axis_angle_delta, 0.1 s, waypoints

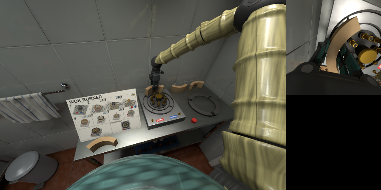R 780 -218 140, 0 0 -100, -100 -10 0, 30. Base. Camera 133 -14 679, 71 -11 -69, -16 -99 0

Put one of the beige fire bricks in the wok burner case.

position: 0.0 -0.1 0.1; rotation: 0.04 -0.49 0.87 0.6; gripper: 0.0
base: 0.0 0.0 0.0
